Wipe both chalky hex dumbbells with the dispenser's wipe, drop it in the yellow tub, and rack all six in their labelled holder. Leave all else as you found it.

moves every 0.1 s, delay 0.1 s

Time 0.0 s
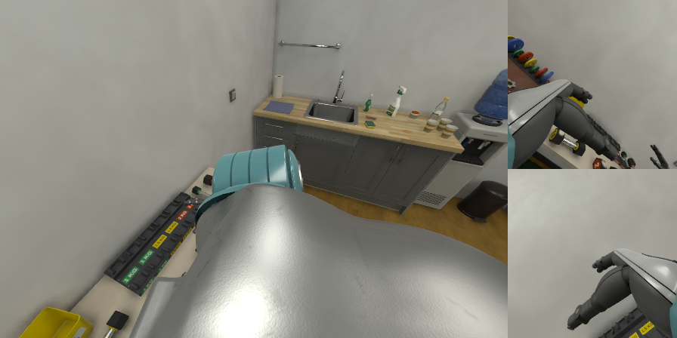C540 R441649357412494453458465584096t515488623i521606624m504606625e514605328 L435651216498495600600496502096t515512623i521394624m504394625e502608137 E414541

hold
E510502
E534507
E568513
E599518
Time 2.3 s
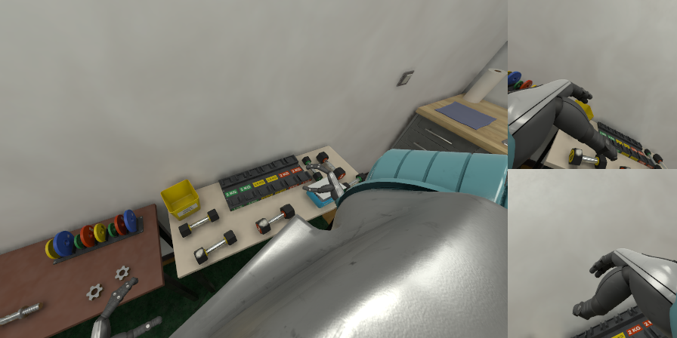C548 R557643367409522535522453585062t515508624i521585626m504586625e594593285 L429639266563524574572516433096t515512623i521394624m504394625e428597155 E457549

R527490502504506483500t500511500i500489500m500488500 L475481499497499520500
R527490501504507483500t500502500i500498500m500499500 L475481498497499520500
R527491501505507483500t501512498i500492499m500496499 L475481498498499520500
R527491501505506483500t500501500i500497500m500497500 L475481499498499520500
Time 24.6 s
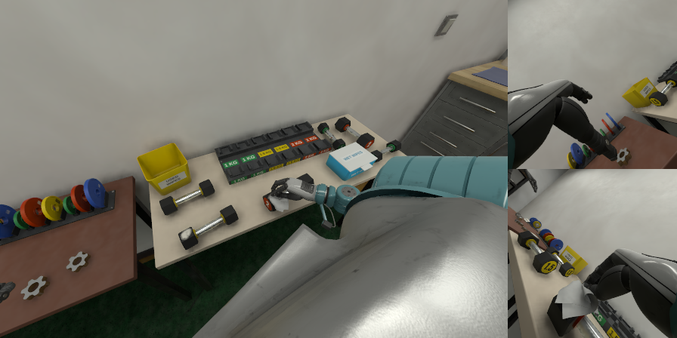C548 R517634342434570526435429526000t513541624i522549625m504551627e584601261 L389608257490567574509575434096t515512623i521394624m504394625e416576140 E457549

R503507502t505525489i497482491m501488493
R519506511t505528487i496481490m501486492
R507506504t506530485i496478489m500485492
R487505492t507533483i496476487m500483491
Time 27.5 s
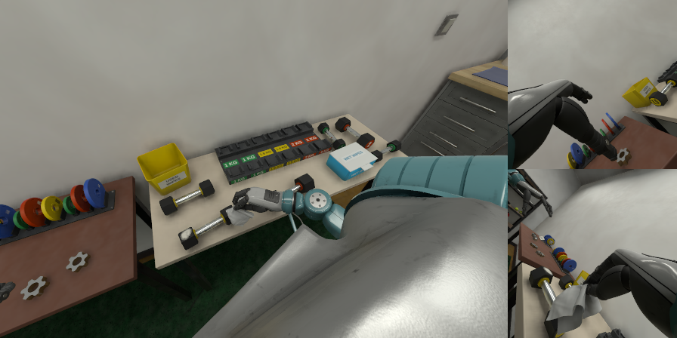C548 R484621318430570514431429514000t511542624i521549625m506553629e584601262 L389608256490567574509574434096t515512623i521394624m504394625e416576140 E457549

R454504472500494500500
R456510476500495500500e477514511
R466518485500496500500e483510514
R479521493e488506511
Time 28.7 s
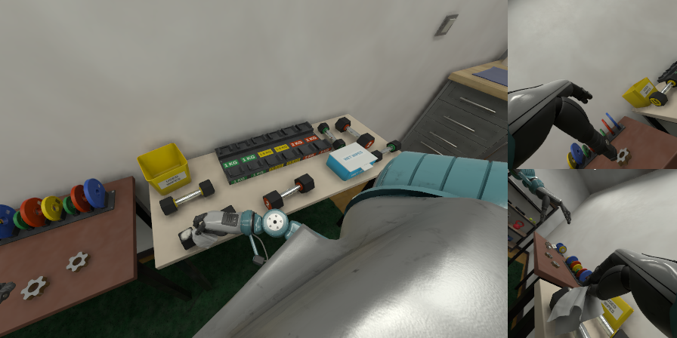C548 R462629306429570508430429508000t510542624i522548625m503553628e573608266 L389608257490567574509574434096t515512623i521394624m504394625e416576140 E457549

hold
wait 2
R492506502
R483512503
R475517504e482508516
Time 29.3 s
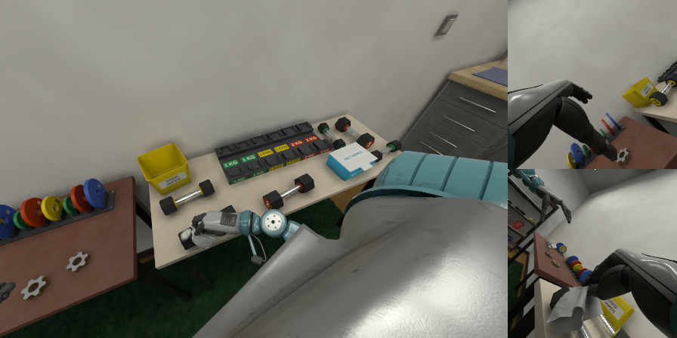C548 R458631307429570508430429508000t510542624i522547625m503553628e570609268 L389608257490567574509574434096t515512623i521394624m504394625e416576140 E457549

R473518504e481508520
R477515504e482506515
R481510501t507519492i497487494m502487493e486504512
R483505496t506517493i497488494m501488493e490502511
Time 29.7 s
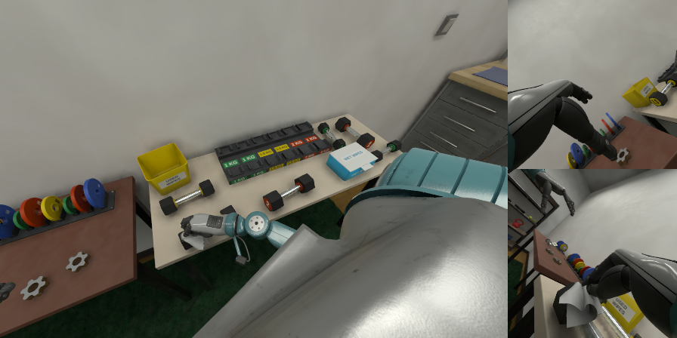C548 R448636308429570508430429508000t511543624i522548625m504553629e563611274 L389608257490567574509574434096t515512623i521394624m504394625e416576140 E457549

R487504494e493502506
R504504503t506520492i497486494m500486493
R518503511t507522490i495486493m503485492
R507503503t508525489i495484492
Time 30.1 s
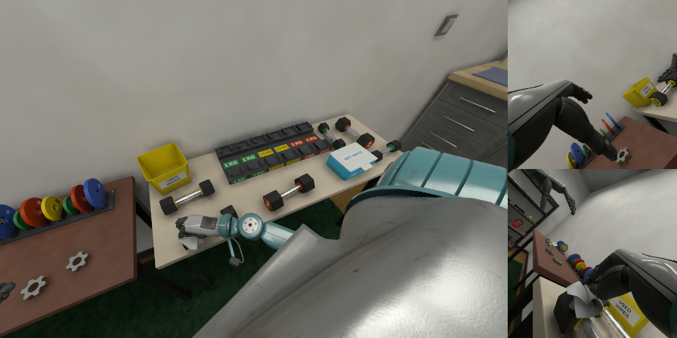C548 R449637310429570508430429508000t509544623i522546624m501553628e564611278 L389608257490567574509575434096t515512623i521394624m504394625e416576140 E457549

R488503491t509528486i496481490m504484491
R496503496t509530484i496480489m504482490
R514503508t509530484
R506503503
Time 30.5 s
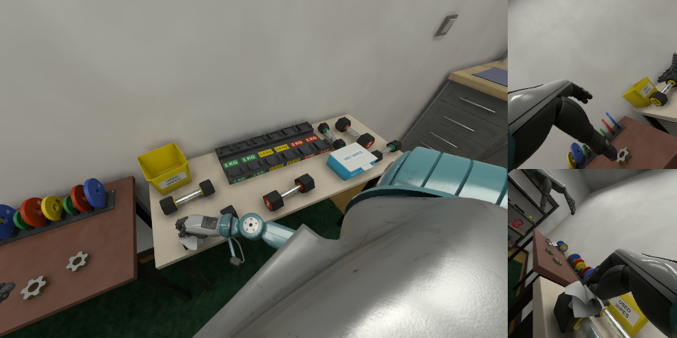C548 R449637309429570508430429508000t510544623i522546624m503553628e565611279 L389608257490567574509575434096t515512623i521394624m504394625e417576140 E457549

R488503491i496479488
R495503496
R516502510
R520502513
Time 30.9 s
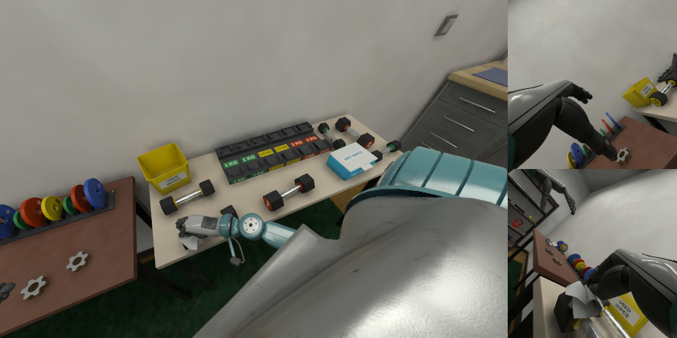C548 R449637310429570508430429508000t509544623i522546624m502553628e566610280 L389608257490567574509575434096t515512623i521394624m504394625e417576140 E457549

hold
hold
hold
hold
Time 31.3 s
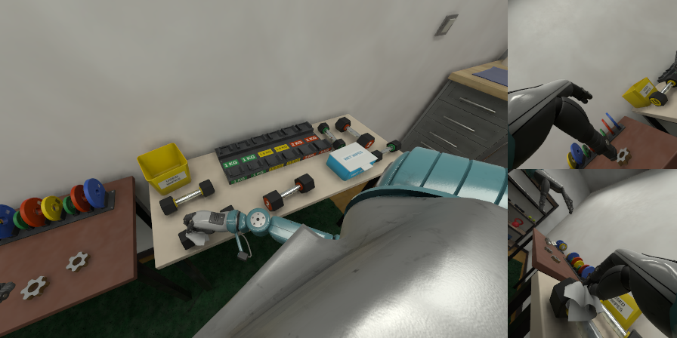C548 R451637311429570508430429508000t509544623i522546624m502553628e567610281 L389608257490567574509575434096t515512623i521394624m504394625e416576140 E457549

hold
hold
hold
R501488500
R499472501
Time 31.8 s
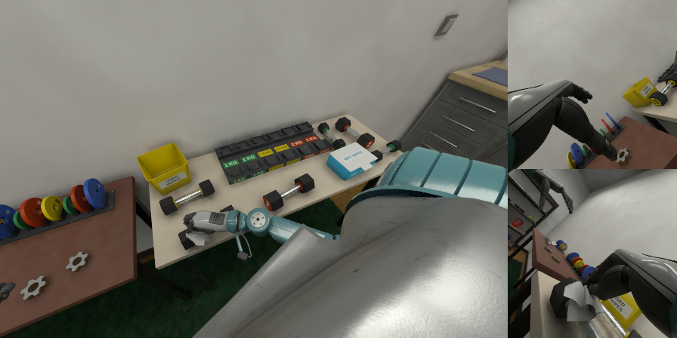C548 R451637311429570508430429508000t509544623i522546624m502553628e567610280 L389608257490567574509574434096t515512623i521394624m504394625e416576140 E457549

R493461511500503499500t509528486i496481490m503483491
R487461522499506498500t508521491i497486493m503485492
R481466533499509498500t507513495i498490496m502488494e465508499
R478471539499510498500t507517493i497488494m501486493e466505516
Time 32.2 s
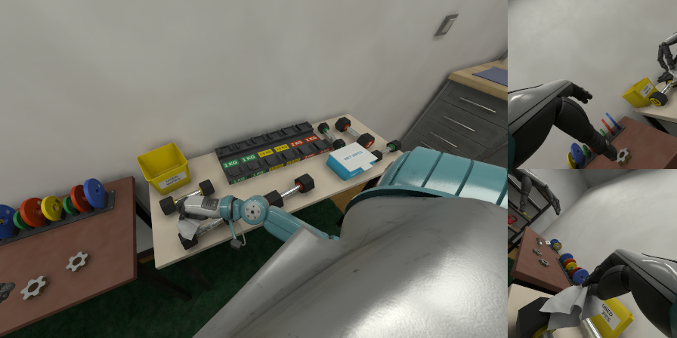C548 R448622317431572511429430512000t510544623i522546624m504553628e562611278 L389608257490567574509575434096t515512623i521394624m504394625e416576140 E457549

R476474542499511498500t506515494i497489495m501487493e466502524
R475476542499511498500t507514495i497491496m502488494e465499527
R474478541499511498500t507517493i496489495m503487493e466496530
R474481542499511498500t508520492i496487494m503486493e467493532
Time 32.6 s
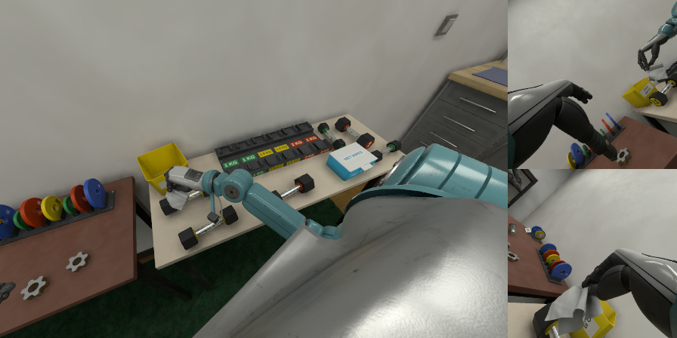C548 R436610337436574521430433525000t510544623i523545624m502553628e544612290 L389608257490567574509574434096t515512623i521394624m504394625e416576140 E457549

R474485544499511497500t508524490i495486493m503485492e467489533
R473487545499511497500t509526487i495487492m504484491e468486534
R473490545499512498500t509529485i496483490m503482490e469482533
R473495545499512498500t509530484i496481489e470480531
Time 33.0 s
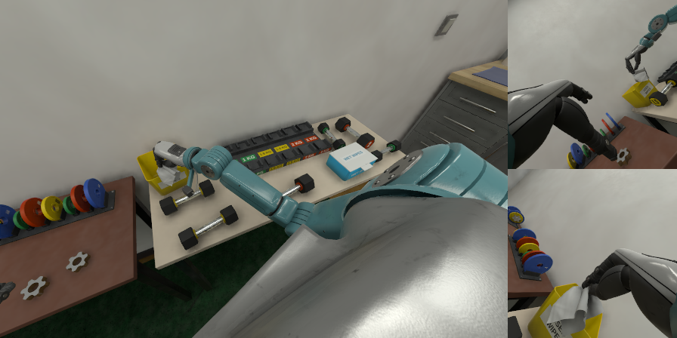C548 R425605356443577529433436537000t509545623i522545624m502554628e531606304 L389608256490567574509574434096t515512623i521394624m504394625e416576140 E457549

R475504542500511498500e473479528
R478515537500509498500e475482518
R486529525500506499500e481491504
R493539511500503499500e488499494
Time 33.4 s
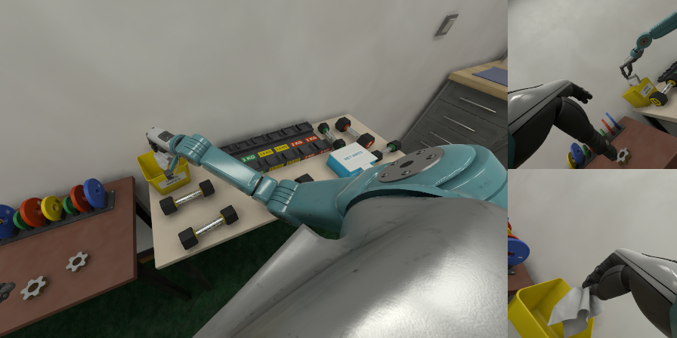C548 R417610371450579536436438546000t509545623i521545624m503554629e521599312 L389608256490567574509574434096t515512623i521394624m504394625e416576140 E457549

R498539503e494504491
R499531500t509527486i497482490m503482490e496504492
R500518499t508520491i498487493m502485492e498502495
R500507499t508513496i498491496m502487494e500501497
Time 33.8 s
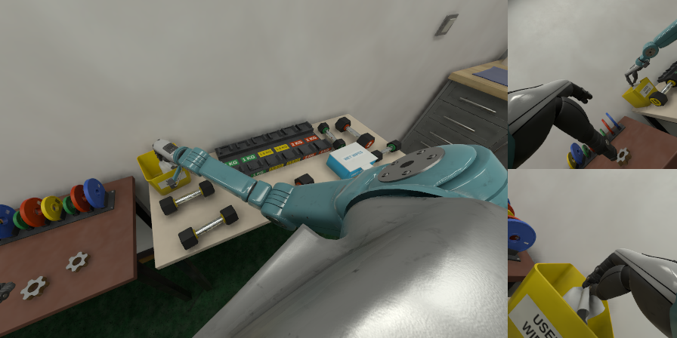C548 R416622372450579536436439547000t509545623i521545624m502554629e519600310 L389608256490567574509574434096t515512623i521394624m504394625e416576140 E457549

Re500500499
R501501500
hold
hold
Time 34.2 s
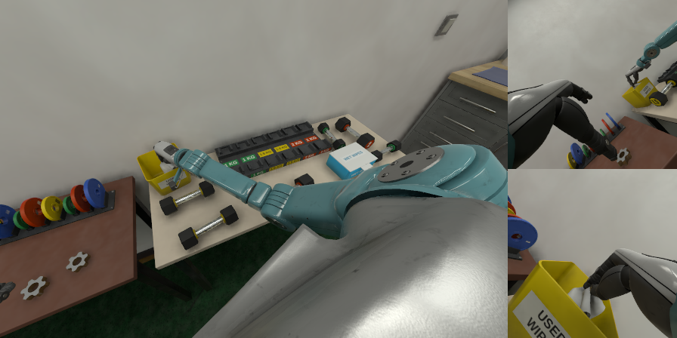C548 R416623372450579536436438547000t507544623i519546624m501554629e519600309 L389608256490567574509574434096t515512623i521394624m504394625e416576140 E457549

hold
hold
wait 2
Rt510512496i501491496m504488493
Rt509502499i502500500m503497496
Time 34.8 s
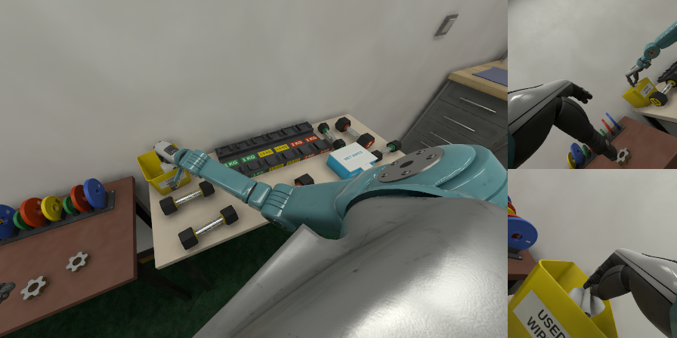C548 R416623372450579536436438547000t507544623i518546624m501554629e519600309 L389608257490567574509574434096t515512623i521394624m504394625e416576140 E457549

Rt509489501i502514502m502510498
Rt508483502i501517501m501512498
Rt509481502i501522502m501514498
Ri501515500m501507498
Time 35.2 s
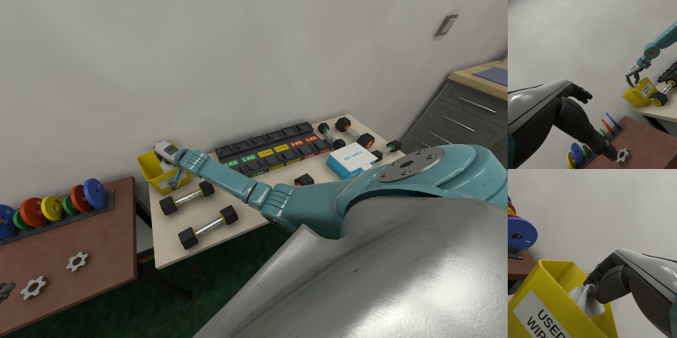C548 R416623372450579536436438547013t514533624i521558625m504564627e519600309 L389608257490567574509574434096t515512623i521394624m504394625e416576140 E457549

Rt501495500i500507500m500502499
Rt499500500i500502500
Rt499501500m500499500
hold
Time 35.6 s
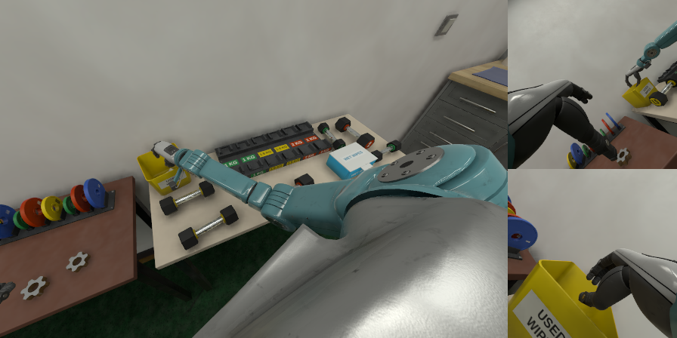C548 R416623372450579536436438547027t515526624i521568625m504568626e519600309 L389608257490567574509574434096t515512623i521394624m504394625e416576140 E457549

hold
hold
R501484500500500501500
R506470498501499502500
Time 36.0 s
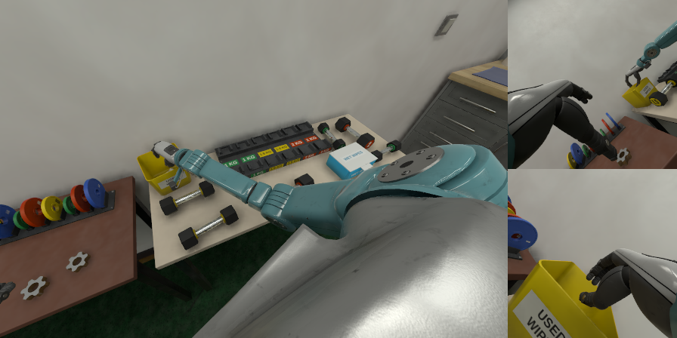C548 R416623372450579536436439547027t515526624i521568625m504567625e519600309 L389608256490567574509574434096t515512623i521394624m504394625e416576140 E457549

R521468493504497506500
R538477487506494509500
R549484483504492507500
R550489481501490503500
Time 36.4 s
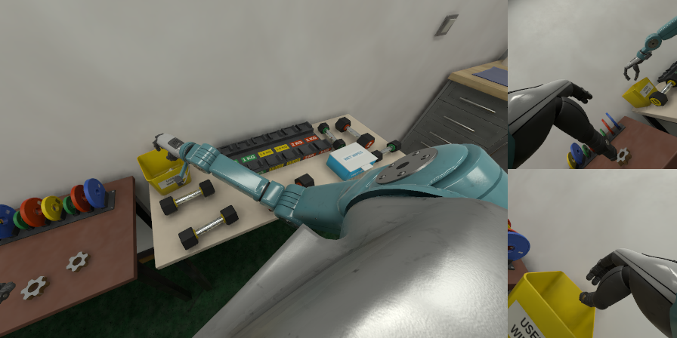C548 R424611369443573538440432541026t515526624i521568625m504567625e531603310 L389608257490567574509575434096t515512623i521394624m504394625e416576140 E457549

R542492483498491499500
R531495488497494496500
R517497494498497497500
R506499498499498499500
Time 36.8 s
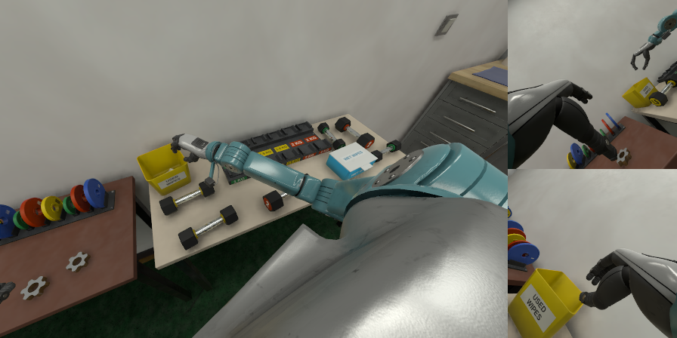C548 R442607362440574530435433534026t515526624i521568625m504567625e555600316 L389608256490567574509575434096t515512623i521394624m504394625e416576140 E457549

hold
hold
hold
B500497500
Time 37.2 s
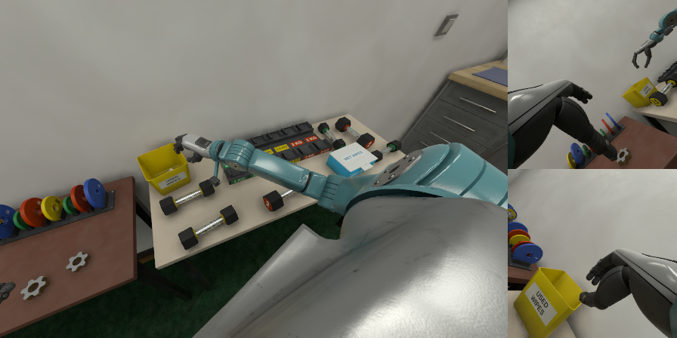C548 R443607362440574529434433534026t515526624i521568625m504567625e555599317 L389608257490567574509574434096t515512623i521394624m504394625e416576140 E457549

B500490499
B499479497
B499467495
B499457494
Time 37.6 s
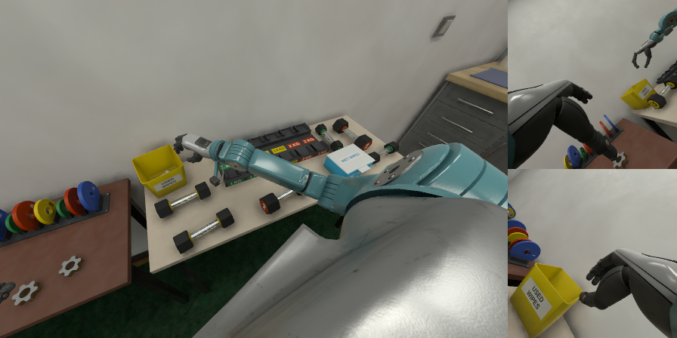C548 R443607362440574529434433534026t515526624i521568625m504567625e556599317 L389608257491567574509575434096t515512623i521394624m504394625e417576140 E457549

B498449494
B498443493
B498438492
B498435491
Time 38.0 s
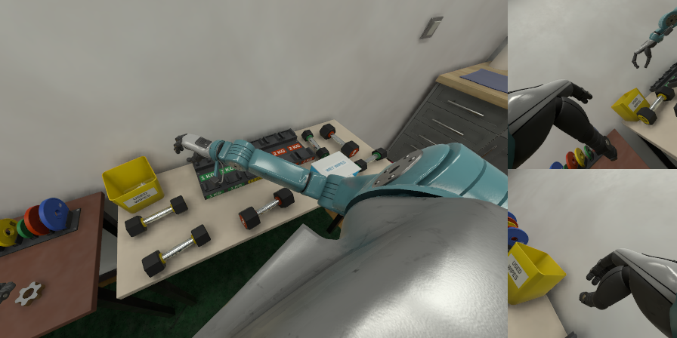C548 R443607362440574529434433534026t515526624i521568625m504567625e556599317 L389608257490567574509575434096t515512623i521394624m504394625e416576140 E457549

B498434491
B498435492
B498439492
B498444493
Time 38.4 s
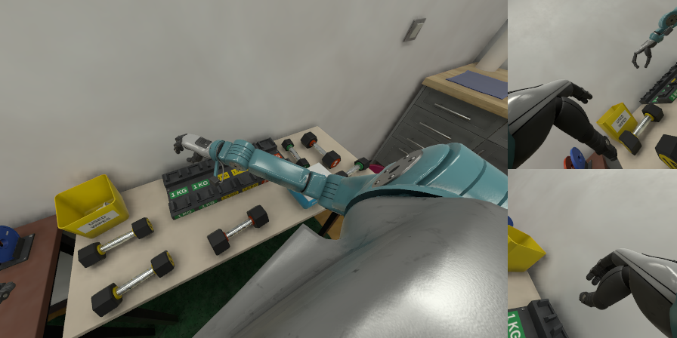C548 R443607362439574529434433534026t515526624i521568625m504567625e555599316 L389608256490567574509574434096t515512623i521394624m504394625e416576140 E457549

B498450494
R499500499 B498458495
B499468496
B500479497
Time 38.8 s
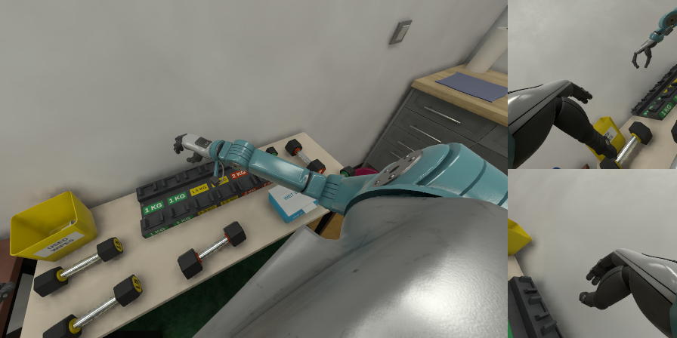C548 R443607362439574529434433534026t515526624i521568625m504567625e555599316 L389608256490567574509574434096t515512623i521394624m504394625e416576139 E457549

L498501499500500500500 B500490498
hold
hold
hold
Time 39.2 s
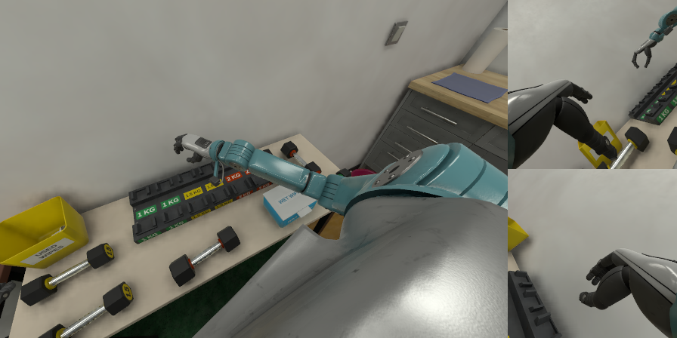C548 R443607362440574529434433534026t515526624i521568625m504567625e555599317 L389608257490567574509574434096t515512623i521394624m504394625e416576140 E457549

hold
hold
hold
R514504504503497500500t500499500i500501500m500501500
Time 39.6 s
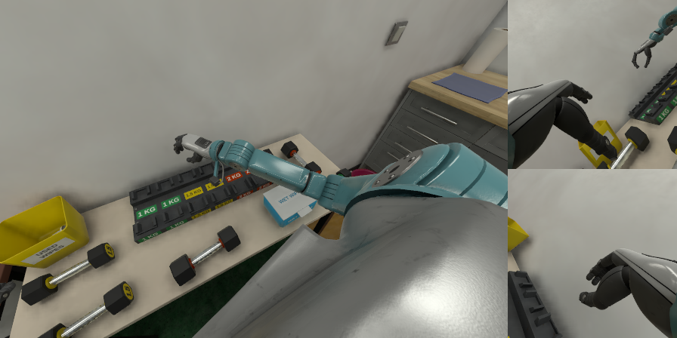C548 R443607362440574529434433534026t515526624i521568625m504567625e555599317 L389608257490567574509574434096t515512623i521394624m504394625e416576140 E457549

R529509509505495500500t500495500i500505500m500505500
R542513514507492501500
R547515515508491501500
R549516517509490499500i500501500
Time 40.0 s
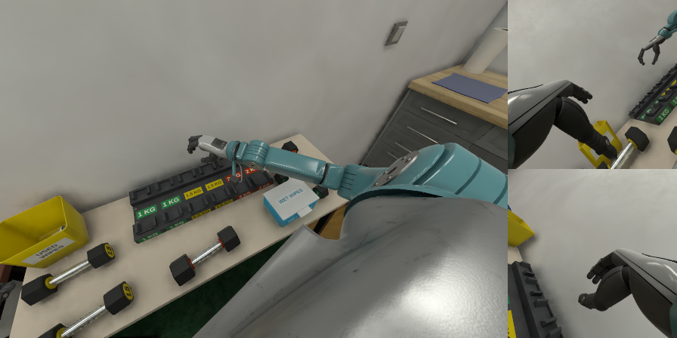C548 R458612367436571530432430521035t515522624i521572625m504572625e572589323 L389608257490567574509574434096t515512623i521394624m504394625e416576140 E457549

R549516516509490498500
R550514517508490497500
R550515516508490495500
R550514517508490492500
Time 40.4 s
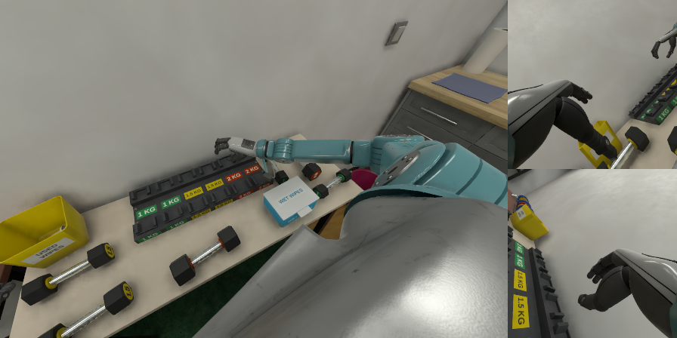C548 R479618374435570530427431502036t515521624i521572625m504572625e584570330 L389608257490567574509574434096t515512623i521394624m504394625e416576140 E457549

R549514516507490491500
R549514516507490489500
R548515516507490487500
R546514516507490485500
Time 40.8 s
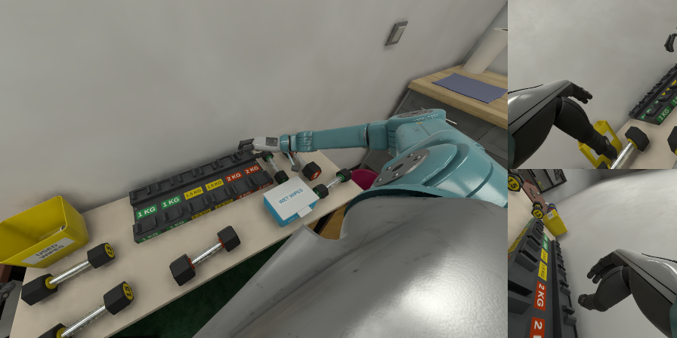C548 R500624380442576529419444484036t515521624i521572625m504572625e587560332 L389608257490567574509574434096t515512623i521394624m504394625e416576140 E457549

R544513515506491485500
R543513515506491484500
R540512514506492484500
R533510511505494487500
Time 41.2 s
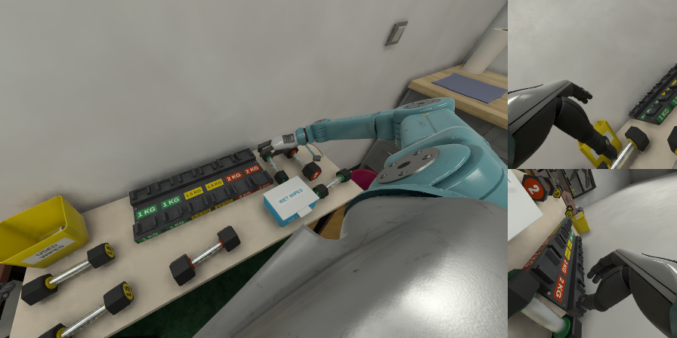C548 R518630386456585529412465469036t515521624i521572625m504572625e588556333 L389608257490567574509574434096t515512623i521394624m504394625e416576140 E457549

R524507508504495491500
R513504504502497495500
hold
hold
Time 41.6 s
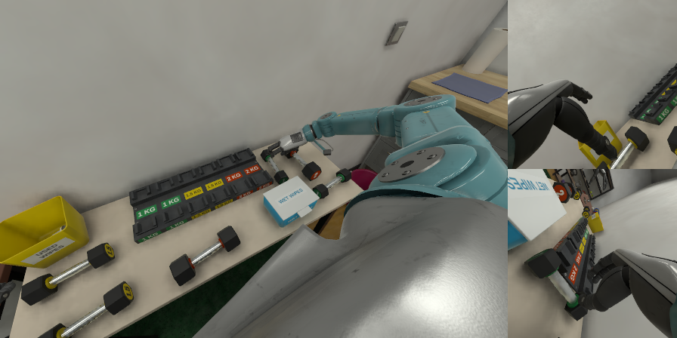C548 R525632388462587530411474463036t515521624i521572625m504572625e588555333 L389608257490567574509574434096t515512623i521394624m504394625e416576140 E457549

hold
hold
hold
R499499500
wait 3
R499511500
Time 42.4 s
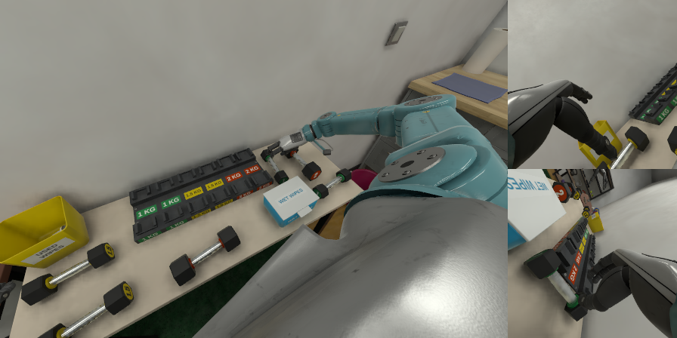C548 R525632388462587530411474463036t515521624i521572625m504572625e588555333 L389608257490567574509574434096t515512623i521394624m504394625e416576140 E457549

R498522499
R496530498
R496531499t500503500i500497500m500497500
R496527498t500505500i500495500m500495500
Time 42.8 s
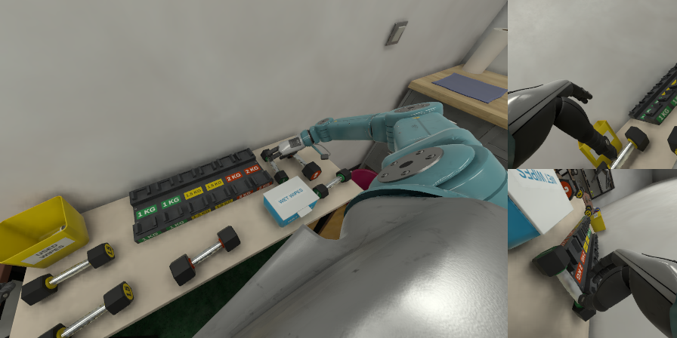C548 R524641388462587530411474463036t515521624i521572625m504572625e583563334 L389608257490567574509574434096t515512623i521394624m504394625e416576140 E457549

R496520498i500495500m500495500
R498511499t500504500i500495500m500495500
Rt500504500i500495500m500495500
Rt500504500i500495500m500495500
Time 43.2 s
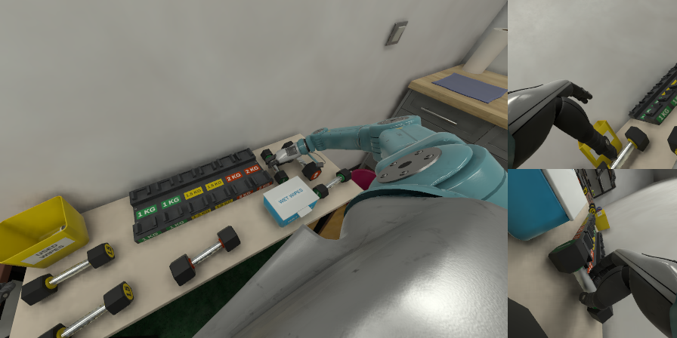C548 R523648387462587530411474463025t515527624i521566626m504566625e580567333 L389608257490567574509574434096t515512623i521394624m504394625e416576140 E457549

Rt500504500i500494500m500500499
Rt500504500i500500499m500501499
Rt500504499i500496499m500497499
Rt501512497i499491497m500494499
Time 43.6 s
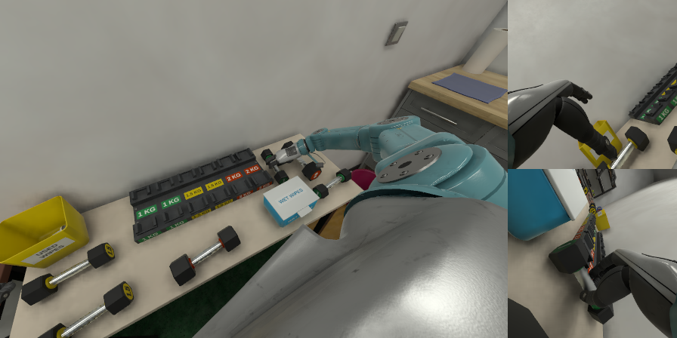C548 R523648388462587530411474463021t515529625i521564626m504566625e580567334 L389608257490567574509574434096t515512623i521394624m504394625e416576140 E457549

Rt501514495i499488496m500492498
hold
R500492500t501515496i500489497
R499479500t501515496
R491467497500500501500t501517495
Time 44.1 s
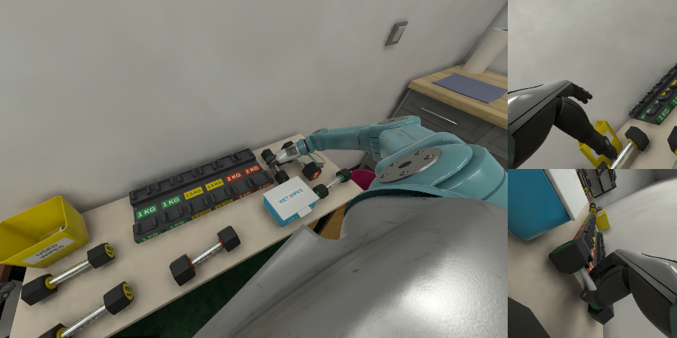C548 R523647387463588530411474463018t516529624i521562625m504563625e582565333 L389608256490567574509574434096t515512623i521394624m504394625e416576140 E457549

R479461491500499503500t500520493i499489496
R468463484499499505500t501523492i499487495m500495498
R459470481499499506500t501524492m500494498
R454477479498499506500
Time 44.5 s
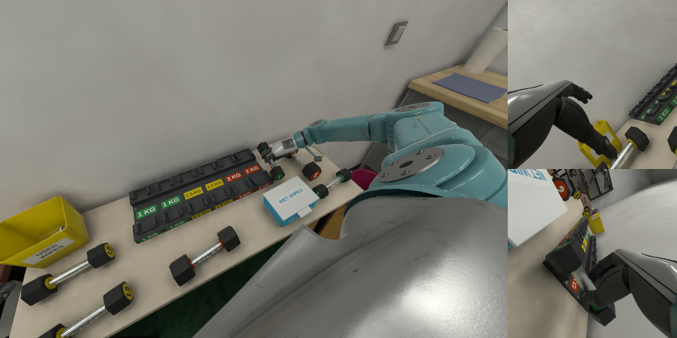C548 R513634383458586529412470463018t516529624i521561625m504562625e586558333 L389608256490567574509574434096t515512623i521394624m504394625e416576140 E457549

R452480478498498506500t500523492
R452479479499498507500
R453480478499499507500
R452481478499499506500
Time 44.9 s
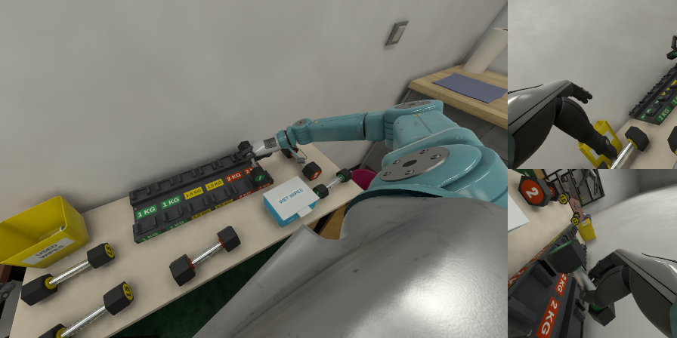C548 R493626374451583527416462462018t516529625i522561625m504562625e583559335 L389608256490567574509574434096t515512623i521394624m504394625e416576140 E457549

R452483478499498505500
R451484478499498504500
R451486477
R450489477500499501500
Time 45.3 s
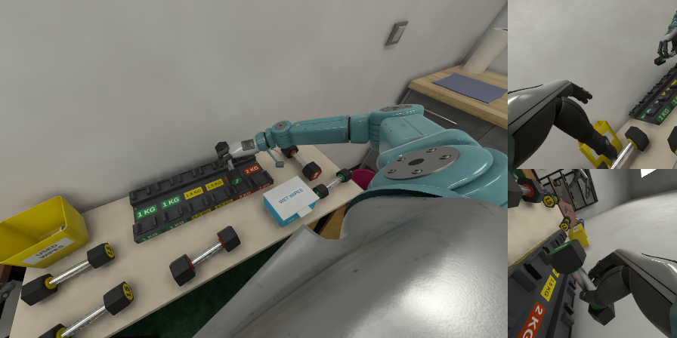C548 R472620365445580524419456461018t516529625i522561625m504562625e574563338 L389608256490567574509574434096t515512623i521394624m504394625e416576140 E457549

R450492477
R450495477501498499500
R449497477501498498500
R449499478501499496500
